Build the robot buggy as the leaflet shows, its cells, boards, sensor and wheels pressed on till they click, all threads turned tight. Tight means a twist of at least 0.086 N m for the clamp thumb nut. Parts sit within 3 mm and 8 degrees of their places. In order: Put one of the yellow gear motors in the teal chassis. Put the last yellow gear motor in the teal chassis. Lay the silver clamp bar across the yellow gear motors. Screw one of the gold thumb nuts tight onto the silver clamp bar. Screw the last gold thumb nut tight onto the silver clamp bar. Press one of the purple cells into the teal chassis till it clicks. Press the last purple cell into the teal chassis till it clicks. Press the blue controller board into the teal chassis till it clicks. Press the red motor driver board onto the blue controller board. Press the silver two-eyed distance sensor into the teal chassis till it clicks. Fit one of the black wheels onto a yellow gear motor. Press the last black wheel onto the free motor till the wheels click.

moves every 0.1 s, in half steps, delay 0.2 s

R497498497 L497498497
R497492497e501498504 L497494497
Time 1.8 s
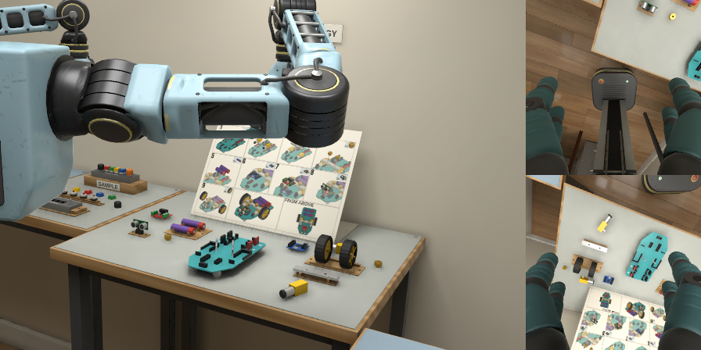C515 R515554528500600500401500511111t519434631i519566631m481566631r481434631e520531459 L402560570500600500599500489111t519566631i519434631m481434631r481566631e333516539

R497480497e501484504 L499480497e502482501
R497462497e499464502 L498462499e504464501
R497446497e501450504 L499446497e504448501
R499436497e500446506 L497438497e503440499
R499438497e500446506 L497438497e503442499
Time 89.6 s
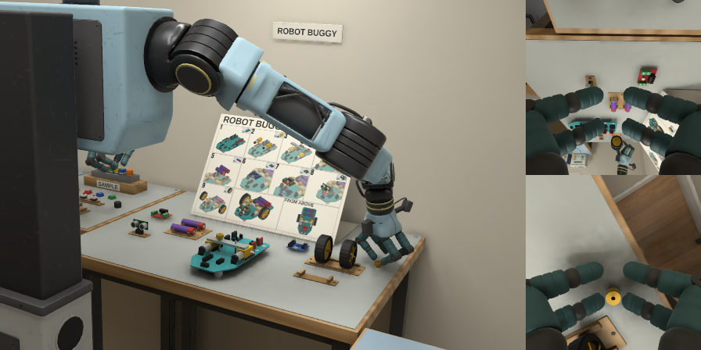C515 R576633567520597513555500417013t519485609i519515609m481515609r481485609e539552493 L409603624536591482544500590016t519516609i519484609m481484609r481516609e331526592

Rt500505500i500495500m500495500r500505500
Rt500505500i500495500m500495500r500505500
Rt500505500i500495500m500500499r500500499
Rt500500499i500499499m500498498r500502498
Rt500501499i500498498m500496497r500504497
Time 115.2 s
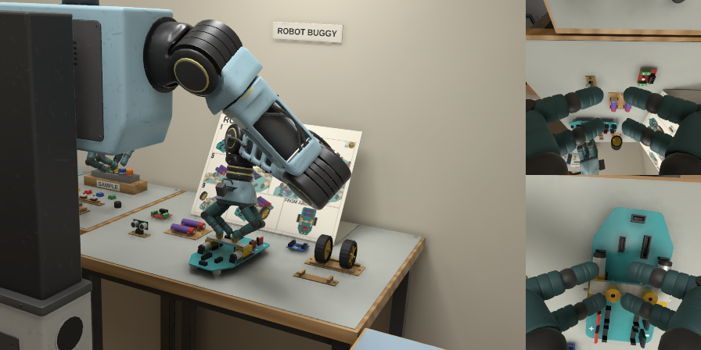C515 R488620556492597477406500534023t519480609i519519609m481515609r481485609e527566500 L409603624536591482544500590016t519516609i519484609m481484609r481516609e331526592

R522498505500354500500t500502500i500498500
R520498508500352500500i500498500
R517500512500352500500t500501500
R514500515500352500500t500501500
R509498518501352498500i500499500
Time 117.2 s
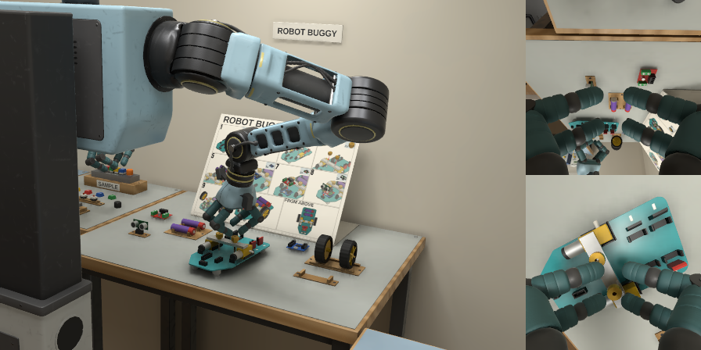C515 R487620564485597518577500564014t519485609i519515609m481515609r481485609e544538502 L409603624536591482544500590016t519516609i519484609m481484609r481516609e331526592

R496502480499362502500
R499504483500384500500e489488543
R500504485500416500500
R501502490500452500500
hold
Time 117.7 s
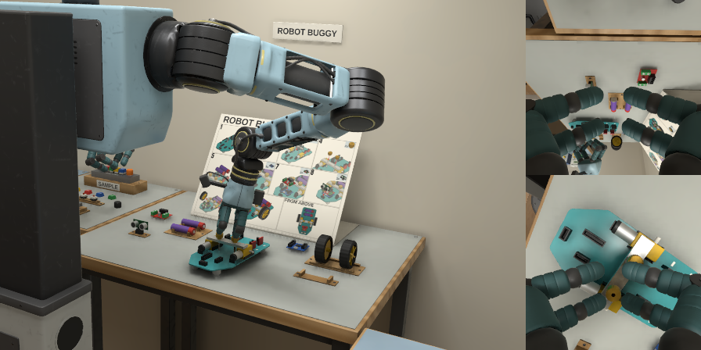C515 R485620560476597497487500599014t519485609i519515609m481515609r481485609e543534508 L409603624536591482544500590016t519516609i519484609m481484609r481516609e331526592

hold
R501500498500498500500
hold
hold
R501500498500504500500t500505500i500495500m500495500r500505500
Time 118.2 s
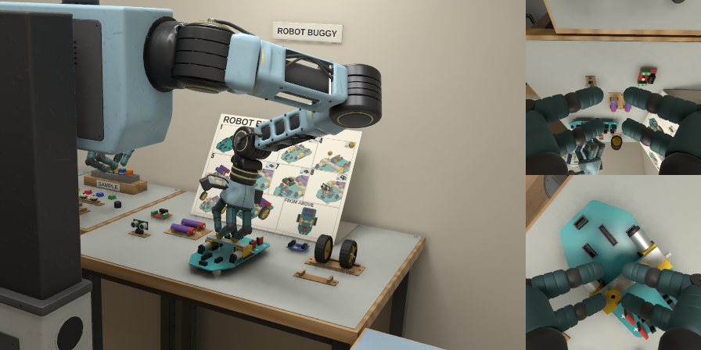C515 R485620559477597492466500594014t519485609i519515609m481515609r481485609e542533511 L409603624536591482544500590016t519516609i519484609m481484609r481516609e331526592

R501498498500506500500
R501498498500508500500t500505500m500495500
R501498498500508500500t500505500i500495500m500495500r500505500
R500500500500510500500t500505500i500495500m500495500r500499500
R498500499500514500500t500505500m500500499r500500499
R497502503500532500500t500502500m500498499r500501499
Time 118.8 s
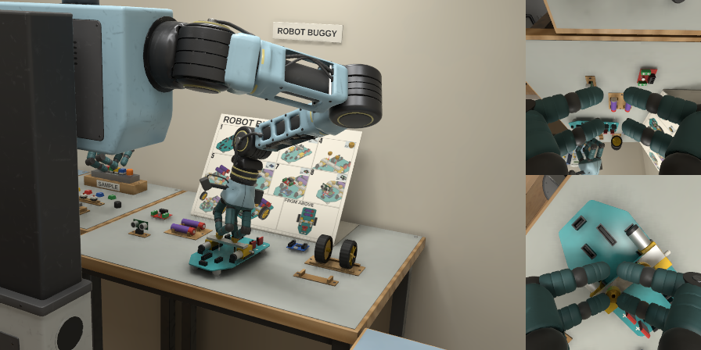C515 R486620559477597493470500595003t519490609i519510609m481511610r481489609e543534510 L409603624536591482544500590016t519516609i519484609m481484609r481516609e331526592

R498504506500556500500t500504496i500494495m500492493r500509494
R501504511500590500500t500501498i500497497m500495497r500506497
R502504515500618500500t500500499i500499499m500497498r500504498
R505504516500636500500
R509504518502644501500
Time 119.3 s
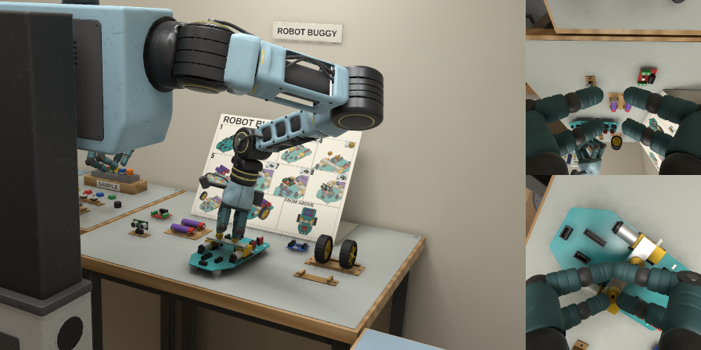C515 R485621561476597499499500600000t519494608i519506608m481510610r481488609e543534508 L409603624536591482544500590016t519516609i519484609m481484609r481516609e331526592

R514502515502648501500
R517502512502648501500m500496498
R520502508502648501500
R522502503502648501500e487534500
R521502498503648499500e485536508
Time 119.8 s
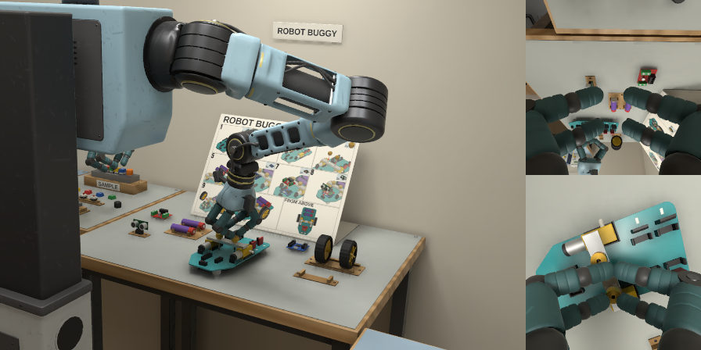C515 R488621565487597519584500555000t519494609i519507608m481511609r481489609e543539502 L409603624536591482544500590016t519516609i519484609m481484609r481516609e331526592

R521502494503648499500e481538513
R520502489503648499500
R519502487503648499500
R515502484501648498500
R512502481501648498500
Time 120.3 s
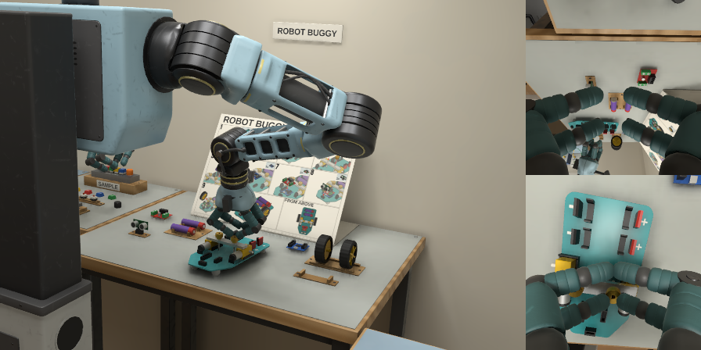C515 R493621565511597521589500455000t519494609i519507608m481511609r481489609e541546503 L409603624536591482544500590016t519516609i519484609m481484609r481516609e331526592

R509502478501648498500
R503502476501648498500
R499502477499648497500
R494502477498648499500
R490502478498648499500
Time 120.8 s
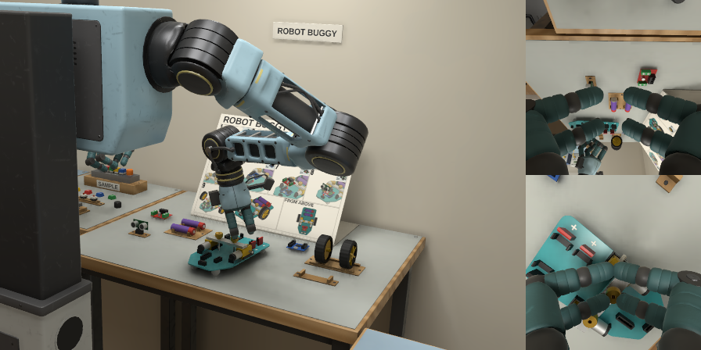C515 R495621561523597501505500400000t519494609i519507608m481511609r481489609e535555506 L409603624536591482544500590016t519516609i519484609m481484609r481516609e331526592

R488502479498648499500
R484502483499646497500
R481502488498646499500
R480502492498646499500e482526478
R478502495498644499500
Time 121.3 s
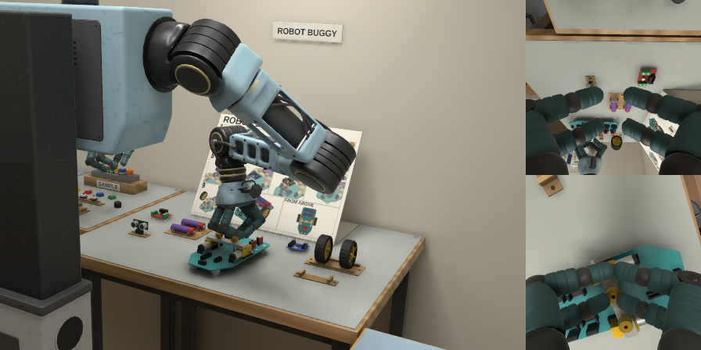C515 R493621557512597480416500446000t519494609i519507608m481511609r481489609e529562505 L409603624536591482544500590016t519516609i519484609m481484609r481516609e331526592

R482502499498626499500
R487502500500602500500
R492502500500566500500
hold
hold
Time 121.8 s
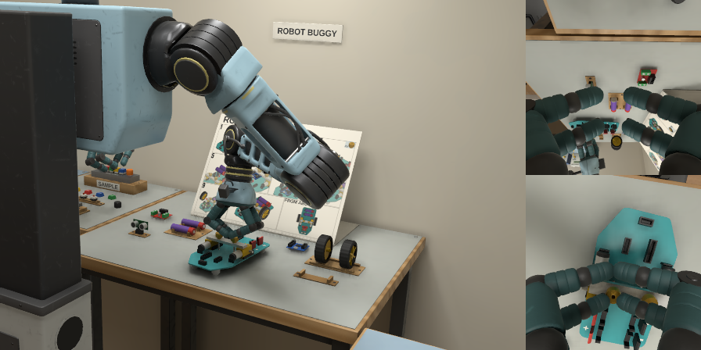C515 R488621556491597478407500537000t519494609i519507608m481511609r481489609e526567499 L409603624536591482544500590016t519516609i519484609m481484609r481516609e331526592

hold
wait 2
R501500496t500500499i500500499m500497498
R501498496t500496500i500503500m500500499r500500499
R501496496t500493501i500507501m500503500r500497500
R501496498500496500500t500492501i500507501m500504500r500496500
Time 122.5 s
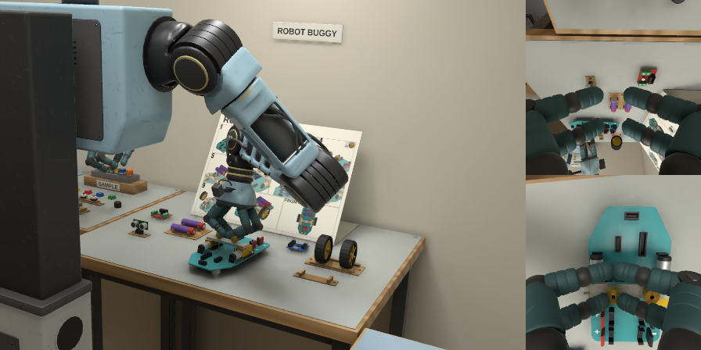C515 R488621556488597479414500551000t519493609i519507608m481511609r481489609e526568498 L409603624536591482544500590016t519516609i519484609m481484609r481516609e331526592

R505496497500474500500m500504500
R508496496500446500500i500503500
R514494494500410500500
R520494496500380500500
R521496500500362500500
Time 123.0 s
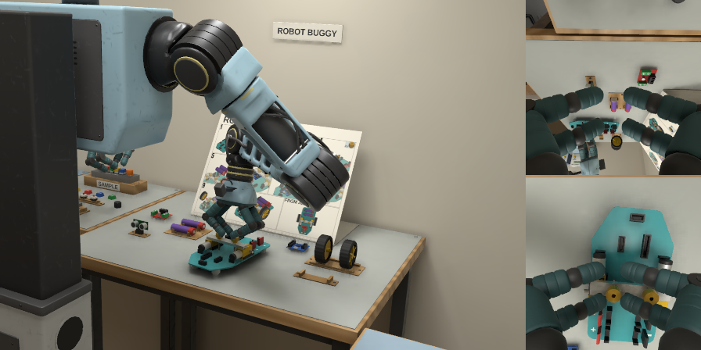C515 R488620556490597478410500544012t519485609i519514609m481514609r481485609e526567499 L409603624536591482544500590016t519516609i519484609m481484609r481516609e331526592

R522496503498354499500
R520498508498352499500
R518498510498352499500
R515500513500352500500
R512498516500352500500
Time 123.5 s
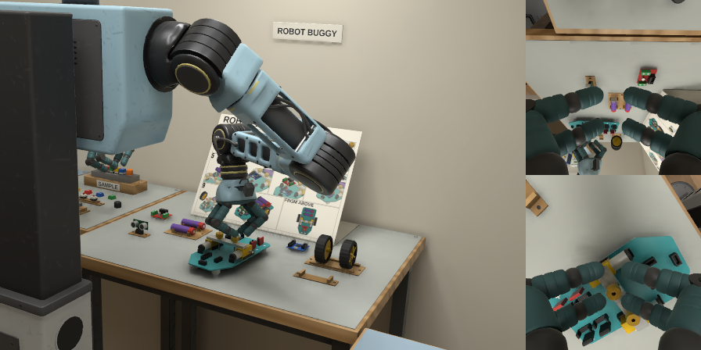C515 R493620557513597479414500449014t519485609i519515609m481515609r481485609e530561505 L409603624536591482544500590016t519516609i519484609m481484609r481516609e331526592

R507498519500352500500
R502498520500352500500
R498500520500352500500
R492500519500352500500
R488498517500352500500
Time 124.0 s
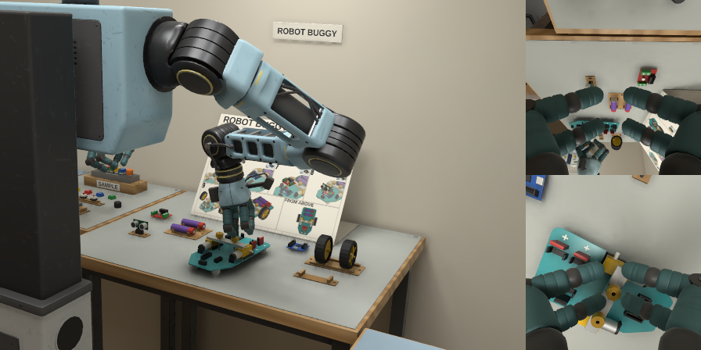C515 R495620561524597501503500400014t519485609i519515609m481515609r481485609e535554507 L409603624536591482544500590016t519516609i519484609m481484609r481516609e331526592

R485498514500352500500
R482498509500352500500
R480500504499352502500
R479500500499352502500
R478500495501352503500
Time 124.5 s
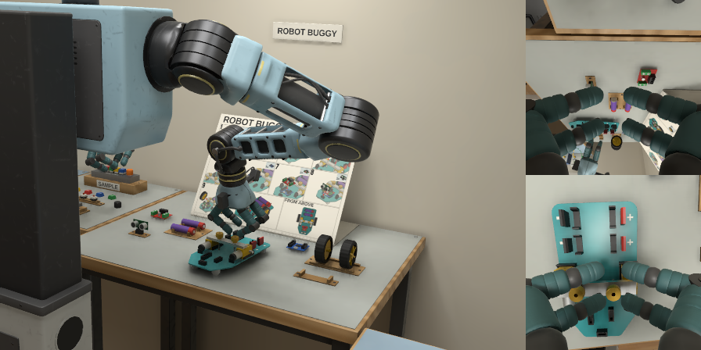C515 R493620565512597521589499454014t519485609i519515609m481515609r481485609e540546503 L409603624536591482544500590016t519516609i519484609m481484609r481516609e331526592

R479498494501352503500e514460502
R480498490501352503500
R483498486499352502500
R487498481500352500500
R490500478500352500500
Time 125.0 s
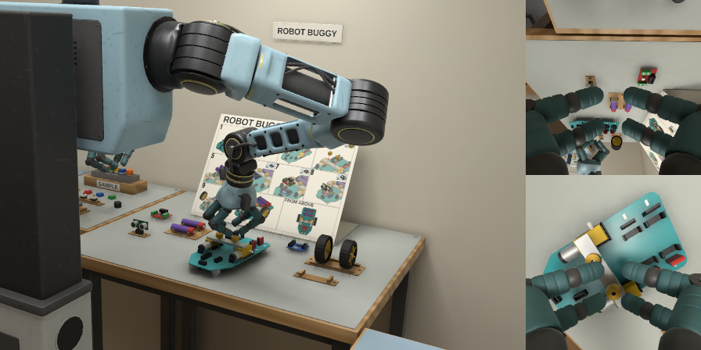C515 R488620565487597520583500556014t519485609i519515609m481515609r481485609e544538502 L409603624536591482544500590016t519516609i519484609m481484609r481516609e331526592

R494502477499354502500
R498504479499372502500
R501504484499396502500
R501502490499434502500
R502502494500466500500
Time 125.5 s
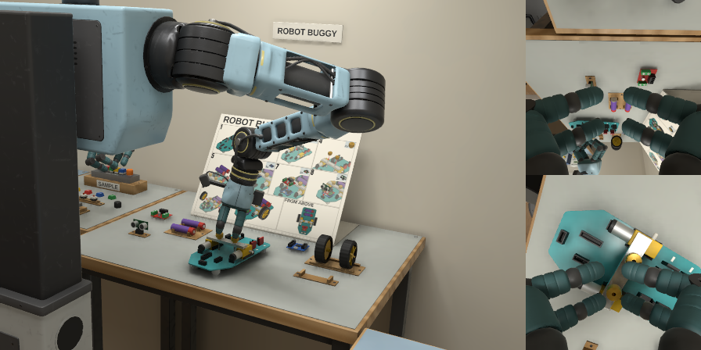C515 R485620560476597499495500600014t519485609i519515609m481515609r481485609e543535508 L409603624536591482544500590016t519516609i519484609m481484609r481516609e331526592

hold
hold
hold
hold
R499498497500504500500t500505500i500495500m500495500r500505500
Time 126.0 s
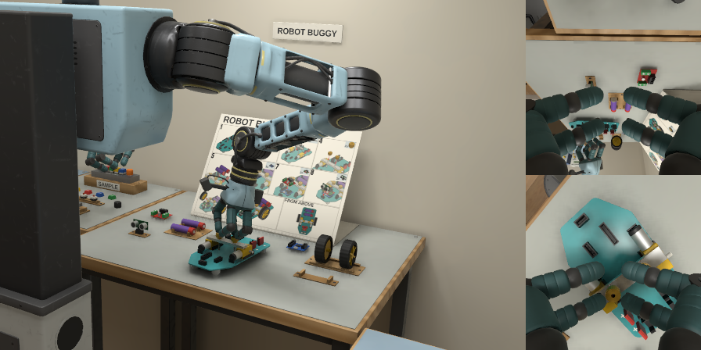C515 R486621559477597492466500594014t519485609i519515609m481515609r481485609e542535510 L409603624536591482544500590016t519516609i519484609m481484609r481516609e331526592

R499498497500506500500
R499498497500508500500t500505500i500495500m500495500r500505500
R500500500500508500500t500505500i500495500m500495500r500505500
R500500500500510500500t500505500i500495500m500499500r500505500
R500500500500512500500t500505500i500495500r500500499
R499504502500524500500t500501498i500498498m500496497r500504497
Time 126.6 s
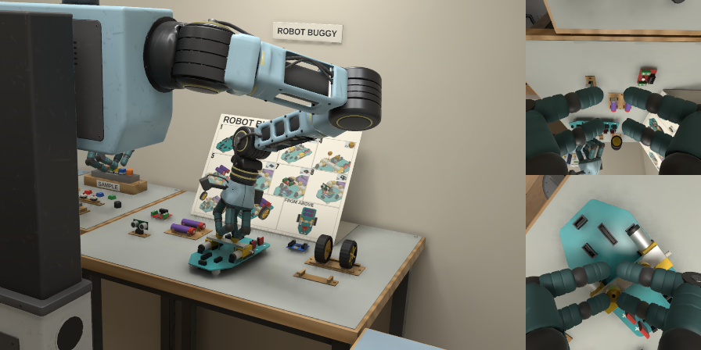C515 R486620559477597492470500595003t519490609i519510609m481511610r481489609e542535510 L409603624536591482544500590016t519516609i519484609m481484609r481516609e331526592

R498506506500540500500t500506493i500490490m500486489r500513489
R500506508502562501500t500504495i500493493m500489492r500510493e504502487
R501506511502582501500t500500499i500499498m500494496r500505497
R502506513502594501500t500498501i500502501m500496498r500503498
R505506512499598502500
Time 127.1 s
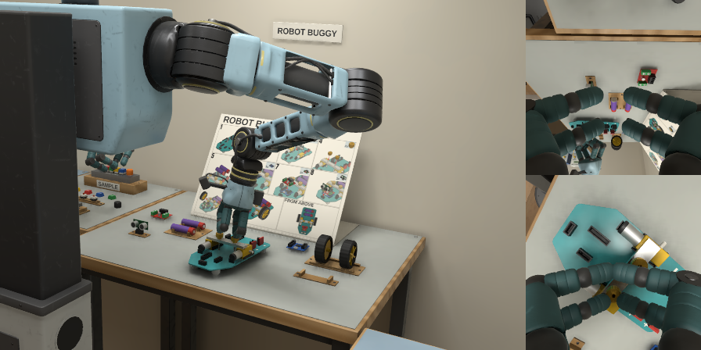C515 R485621560477597498491500600000t519494607i519505607m481511610r481489609e543535508 L409603624536591482544500590016t519516609i519484609m481484609r481516609e331526592

R507506513499600502500
R509506511501602503500t500503498i500495497m500492495r500508496
R510506509502602501500t500510492i500485487m500482485r500518486
R512504508502602501500t500515485i500479476m500476473r500525474
R513504506502602501500t500512489i500483481m500477476r500523478
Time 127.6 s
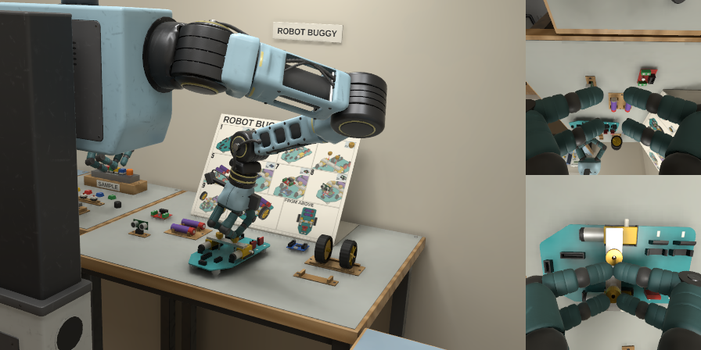C515 R486621563480597511550500587000t519492608i519507608m481511609r481489608e544537504 L409603624536591482544500590016t519516609i519484609m481484609r481516609e331526592

R515504505502602501500t500508493i500487487m500479481r500521483
R516504503502602501500t500505496i500492492m500483486r500517487
R516506501502602501500t500502498i500496495m500486490r500514491e491522503
R517506499502602501500t500499500i500500499m500491494r500509495
R516506496502600501500t500495502i500505502m500495498r500504499
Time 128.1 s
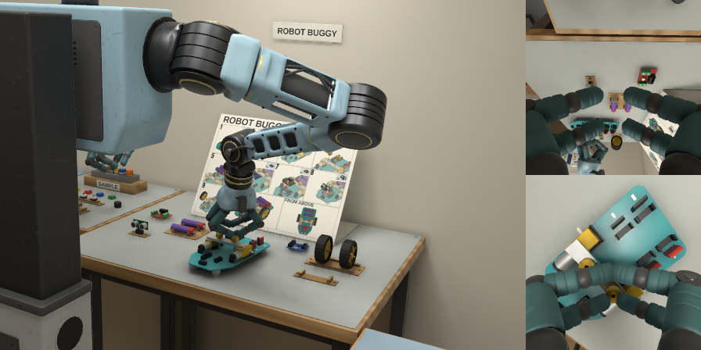C515 R489621566494597523597500525000t519495606i519504605m481511609r481489608e543542502 L409603624536591482544500590016t519516609i519484609m481484609r481516609e331526592

R516506495502600501500t500495502i500505502m500496498
R515506492502602501500
R514506490501602498500t500506496i500492494m500486490r500514491
R512506487501602498500t500514488i500482482m500478478r500522480
R512504487501602498500t500516484i500479475m500474470r500525472
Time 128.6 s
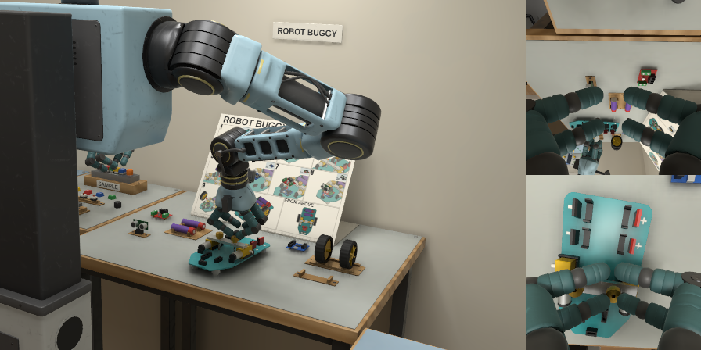C515 R493621565510597521589500455003t519489608i519509607m481511609r481489608e540546503 L409603624536591482544500590016t519516609i519484609m481484609r481516609e331526592

R511504485501602498500t500511490i500484483m500475472r500524474
R507504483501602498500t500507494i500489490m500477477r500522479
R505506483501602498500t500505496i500492493m500480481r500519483
R503506482500602500500t500502498i500496496m500483486r500516487
R501506482500602500500t500499500i500500499m500487490r500512492
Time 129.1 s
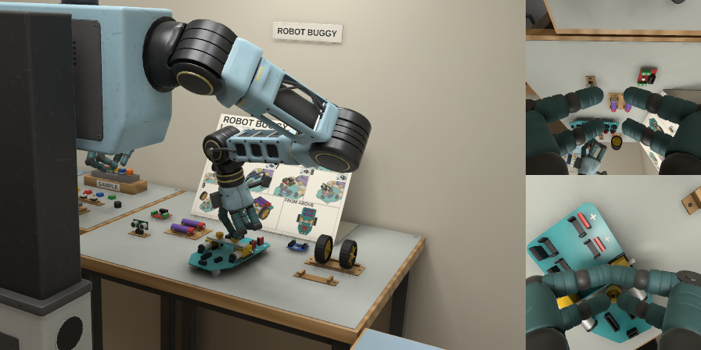C515 R495621563522597509537500407000t519494604i519504602m481511609r481489608e536553505 L409603624536591482544500590016t519516609i519484609m481484609r481516609e331526592

R499504483501600498500t500496502i500505502m500492494r500508496e481522507
R497504482499600497500t500494504i500508505m500496498r500503499
R495504484499602497500
R493504483498602499500t500504497i500494496m500486490r500513491
R490504484500602500500t500513488i500482483m500478478r500522480
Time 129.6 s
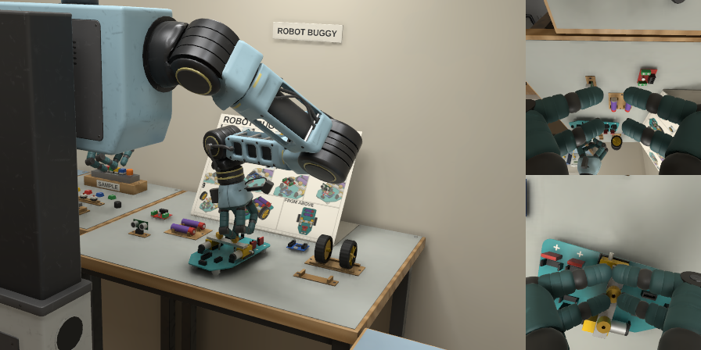C515 R495621559522597492467500406001t519490606i519508604m481511609r481489608e533558506 L409603624536591482544500590016t519516609i519484609m481484609r481516609e331526592

R490504486500602500500t500517484i500478475m500474470r500525472
R487504488498602499500t500512489i500484483
R486504491498600499500t500508492i500489489m500476474r500523476
R485504493498600499500t500505495i500492492m500478479r500521481
R485504495498600499500t500502497i500496496m500481484r500518486
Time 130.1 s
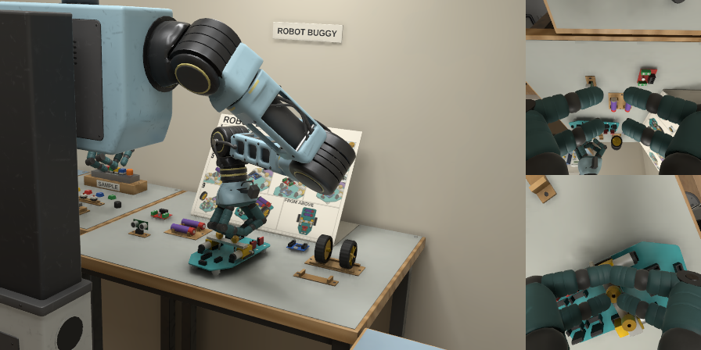C515 R493621557511597480413500451000t519494604i519503602m481511610r481490608e529562504 L409603624536591482544500590016t519516609i519484609m481484609r481516609e331526592

R484504497498602499500t500500499i500500499m500485488r500514490
R485504500498600499500t500497501i500504502m500489492r500510494
R487506500500588500500t500495503i500508504m500494496r500505497
R489504501500570500500t500494504i500509505m500496498r500503499
R494504500500544500500t500500501i500501502m500491495r500508496
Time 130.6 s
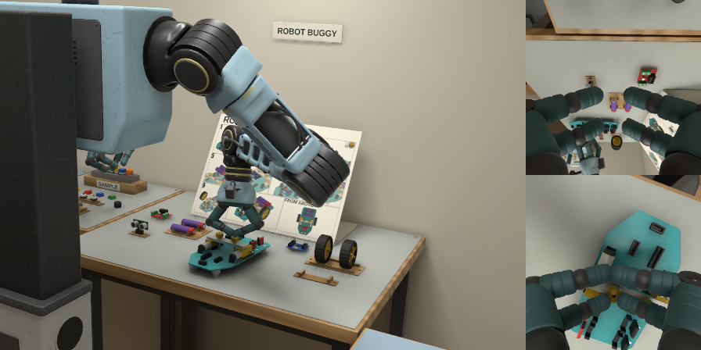C515 R489621556495597477402500521000t519492605i519505602m481511610r481489608e526567500 L409603624536591482544500590016t519516609i519484609m481484609r481516609e331526592

Rt500510493i500487490m500482484r500518486
R499504497497508501500t500517484i500478477m500475472r500524474
Rt500515486i500480479m500474470r500525472
Rt500510491i500486487m500475472r500524474
Rt500507494i500490491m500477477r500522479
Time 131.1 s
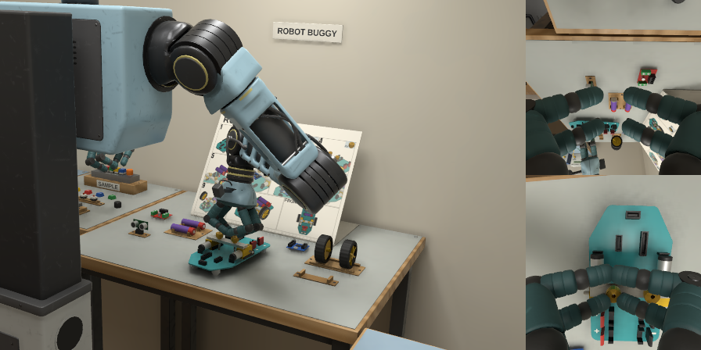C515 R488621557488597480414500550000t519494604i519504601m481511609r481489608e525568498 L409603624536591482544500590016t519516609i519484609m481484609r481516609e331526592

R501502498t500504495i500492492m500479479r500521481
R501498498t500497500i500501499m500487489r500512490
R501496498t500488504i500513505m500499497r500500498
Rt500485505i500518507m500504500r500496501
R501494496500486500500t500489504i500514507m500505500r500495501
R506494495500462500500t500496502i500507503
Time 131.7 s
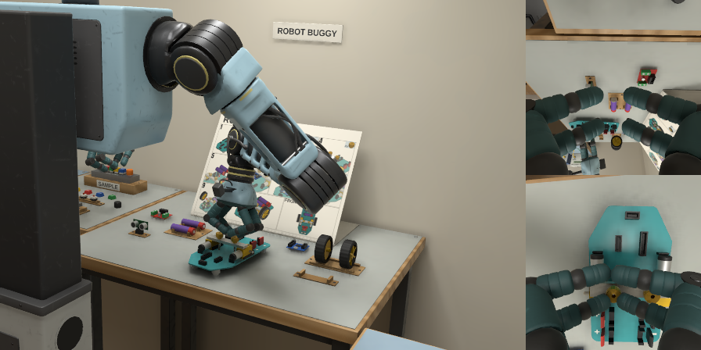C515 R488621557488597479414500550005t519488606i519509604m481511609r481489608e525568498 L409603624536591482544500590016t519516609i519484609m481484609r481516609e331526592

R511494493502428501500t500501501i500501502
R516496495502394501500t500502500i500499501m500501500r500499500e523470534
R520496496500372500500t500502500i500498501e527460540
R521496500500360500500t500502500i500498500m500499500e526458539
R522498505498356499500t500502500
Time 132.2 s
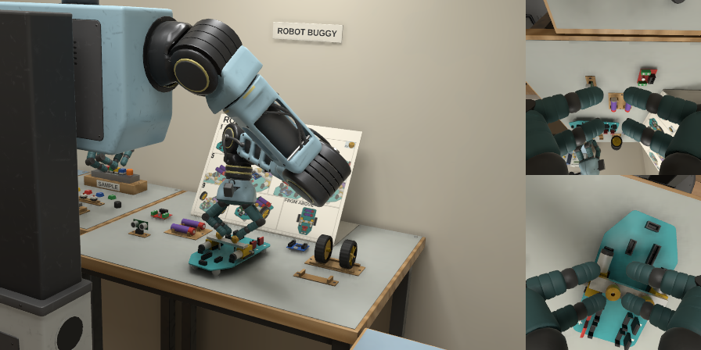C515 R490620556498597476400500509021t519481609i519519609m481516609r481485609e527566501 L409603624536591482544500590016t519516609i519484609m481484609r481516609e331526592

R520498508500354500500i500499500
R517500512500354500500t500501500i500499500
R512498514500354500500t500501500i500499500
R509500518500354500500i500499500
R505500518500354500500t500501500i500499500
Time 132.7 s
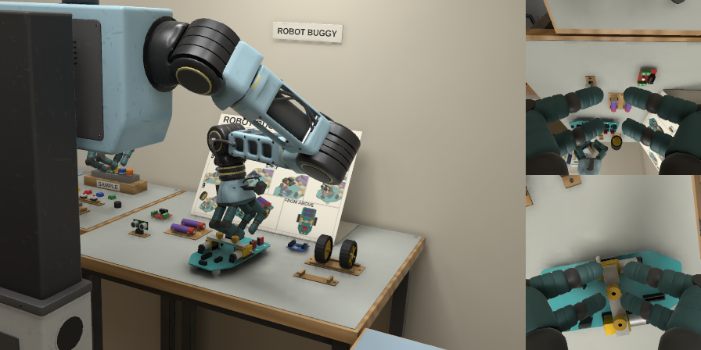C515 R494620558519597486441500419017t519484609i519517609m481515609r481485609e532558507 L409603624536591482544500590016t519516609i519484609m481484609r481516609e331526592

R500500519500352500500i500499500
R497498518500352500500
R490498518500352500500
R487498515500354500500
R484500512500354500500
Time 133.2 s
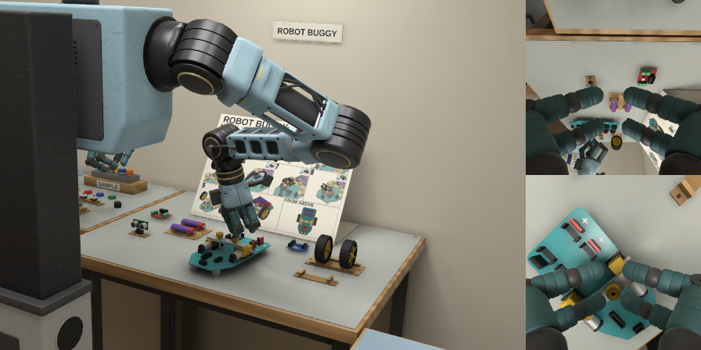C515 R495620563522597510542500409014t519485609i519515609m481515609r481485609e537551506 L409603624536591482544500590016t519516609i519484609m481484609r481516609e331526592

R481502509502354501500
R480504504502364501500e521460488
R484504499502384501500
R490502499502418501500
R494502498499454502500
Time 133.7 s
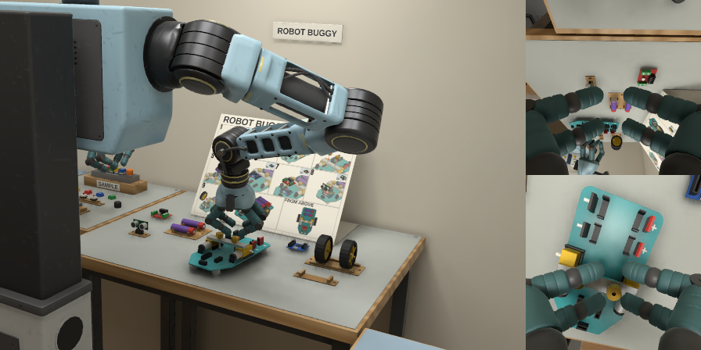C515 R491620566503597524599499488014t519485609i519515609m481515609r481485609e542543503 L409603624536591482544500590016t519516609i519484609m481484609r481516609e331526592

R497500497499480502500
R499500497
hold
hold
R501500498500502500500t500505500i500495500m500495500r500505500
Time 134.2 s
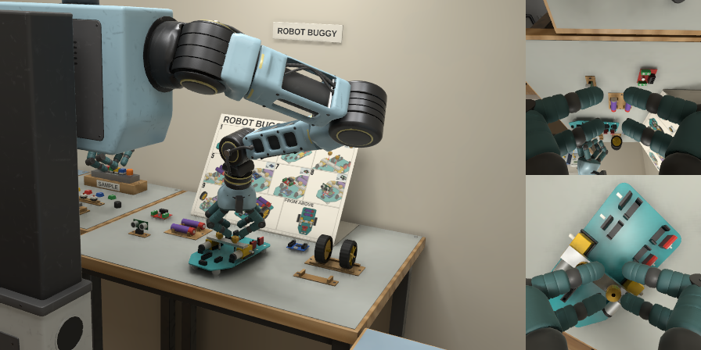C515 R490621566496597524599500516014t519485609i519515609m481515609r481485609e543540502 L409603624536591482544500590016t519516609i519484609m481484609r481516609e331526592

R501500498500506500500
R501500498500508500500t500505500i500495500m500495500r500505500
R501498498500510500500t500505500i500495500m500495500r500505500
R501498498500510500500t500505500i500495500m500499500r500503500
R503500499500512500500t500505500i500495500m500500499r500500499
R504504499500524500500t500501500i500499500m500498498r500502499
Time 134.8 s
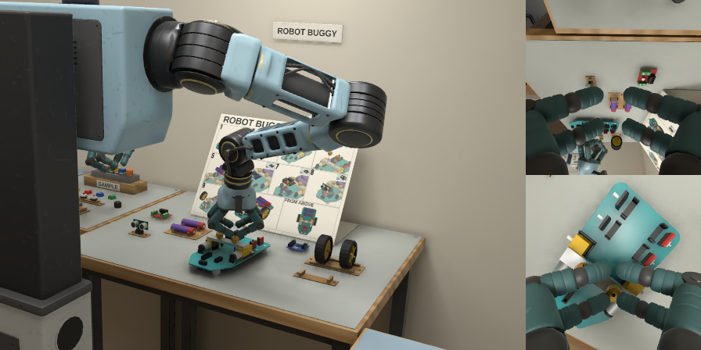C515 R490620566497597524599500512001t519491609i519509609m481511610r481489610e543540502 L409603624536591482544500590016t519516609i519484609m481484609r481516609e331526592

R507504498500540500500t500504496i500494495m500490493r500509494
R509506497500562500500t500501498i500497497m500494497r500506497
R512506495501580498500t500500499i500499499m500496498r500504498
R514506494501592498500
R513506491501598498500i500500499
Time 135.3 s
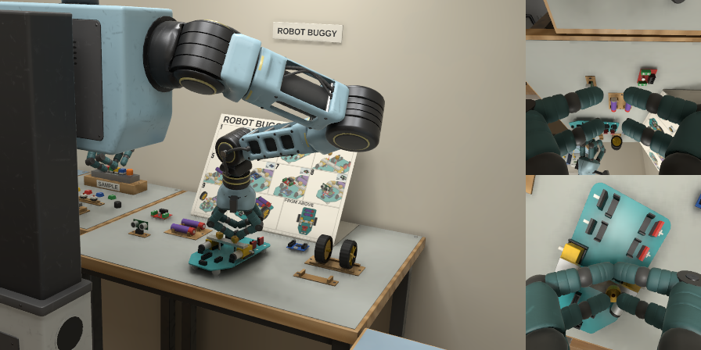C515 R491621566503597523599500486000t519494608i519506608m481511610r481489609e542542503 L409603624536591482544500590016t519516609i519484609m481484609r481516609e331526592

R514506490500600500500
R512506487500602500500
R510504486501602498500
R509504484501602498500e481526515
R507504483501600498500t500507494i500489491m500485489r500514490e481524515
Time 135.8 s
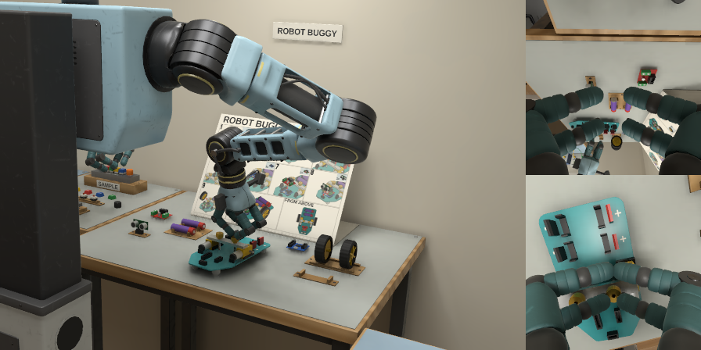C515 R494621564517597515567500426000t519493608i519507608m481511610r481489609e539548505 L409603624536591482544500590016t519516609i519484609m481484609r481516609e331526592

R505504483501600498500t500513488i500481481m500477478r500522479
R503504482501600498500t500514486i500479477m500475472r500524474
R501504482501602498500t500510490i500484484m500477477r500522479
R500504481501602498500t500507493i500489488m500480482r500519483
R497504482498602499500t500504496i500493493m500484487r500516488
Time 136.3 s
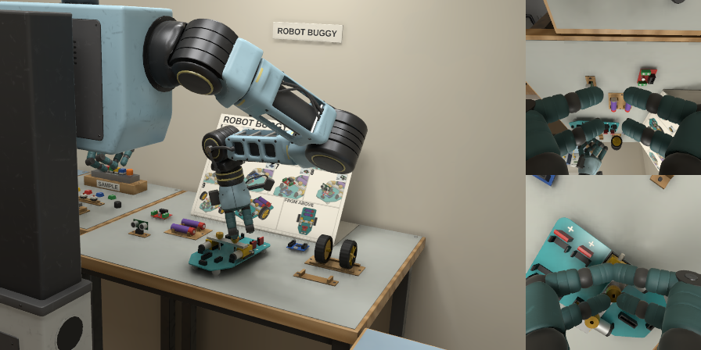C515 R495621561523597502509500400000t519495606i519505606m481511610r481489609e535553507 L409603624536591482544500590016t519516609i519484609m481484609r481516609e331526592

R495504482498602499500t500501498i500497496m500488491r500512492
R492504485498598499500t500497501i500502500m500492495r500507496
R493504487499580497500t500495502i500505502m500496498r500504499
R495504490501560498500i500505502
R496504492501544498500t500501499i500499498m500491494r500508495
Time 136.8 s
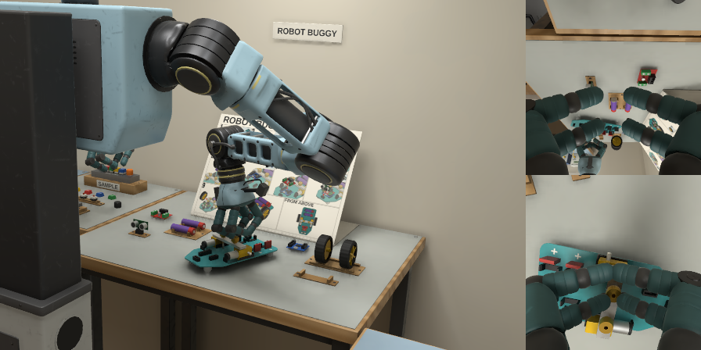C515 R494621558518597484436499423000t519493607i519506606m481511610r481489609e532558507 L409603624536591482544500590016t519516609i519484609m481484609r481516609e331526592

R497504491500538500500t500510492i500487488m500480483r500518485
R498504493498534499500t500516484i500479476m500474470r500525473
R498504493498538499500t500513487i500482480m500474470
R494500494500554500500t500509492i500487487m500483481r500515485
R489500495500574500500t500496506i500505507m500501503r500499505
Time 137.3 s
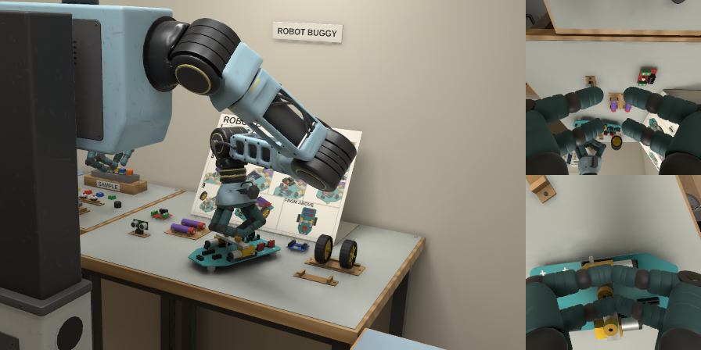C515 R493621556513597479415500447000t519495604i519504602m481505606r481496604e530561506 L409603624536591482544500590016t519516609i519484609m481484609r481516609e331526592

R485500493500590500500i500506507r500498505
R485500495500598500500t500496504m500501502r500498504
R486502498500600500500t500497501i500504503m500502500r500496503
R488502498500598500500t500503495i500494493m500492491r500505495
R489502501500586500500t500511487i500483481m500482479r500513485
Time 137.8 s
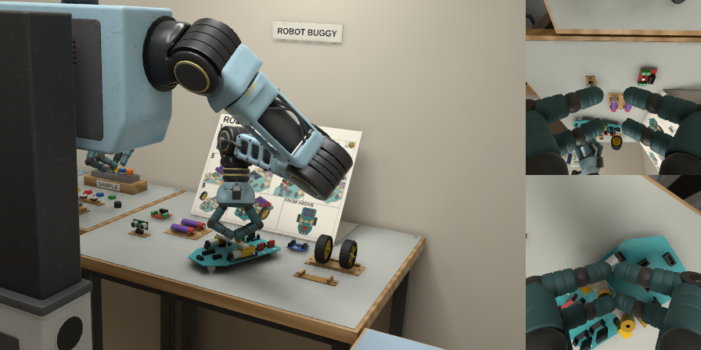C515 R490621556502597476400500493001t519491609i519508608m481508610r481495606e528564503 L409603624536591482544500590016t519516609i519484609m481484609r481516609e331526592

R492502500500568500500t500516482i500478472m500478470r500518476
R494500500500542500500t500511489i500484482m500481476r500516481
R498498499500522500500t500507494i500489490m500485483r500512487
Rt500504496i500493493m500489488r500508491
Rt500501499i500497497m500493492r500504495
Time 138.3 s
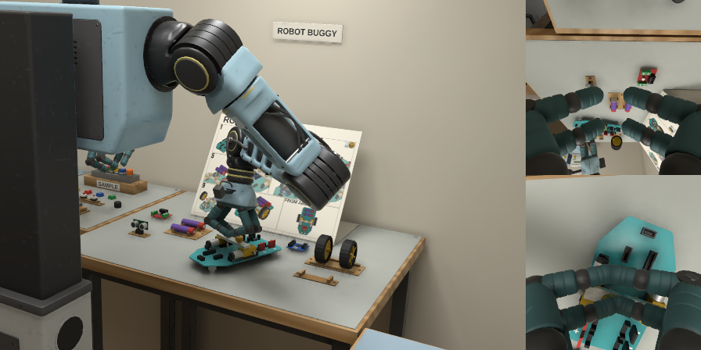C515 R488622556488597479413500549000t519494604i519504602m481505606r481496603e527567499 L409603624536591482544500590016t519516609i519484609m481484609r481516609e331526592

R501500498t500499501i500501500m500497496r500500499
Rt500496503i500505503m500502500r500496502
Rt500494504i500509505m500506503r500492505
Ri500507504r500493504
R499500497t500504496i500494495m500493494r500506495
Rt500513487i500482482m500482481r500517484
